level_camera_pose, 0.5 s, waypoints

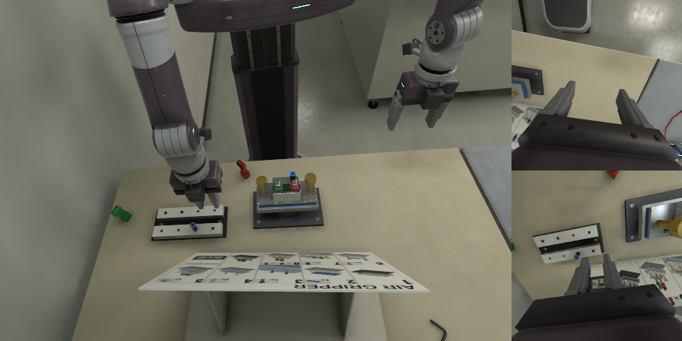R -169 585 342, 1 100 1, 100 -1 1, 26. L 301 527 489, 0 100 -1, 100 0 0, 76. Base. Camera 719, -8 81 58, 99 10 0
R458646335501600501600499501026 L575632372500600499600500500076 B500500500

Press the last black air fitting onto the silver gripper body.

R443660331500600501600500501026
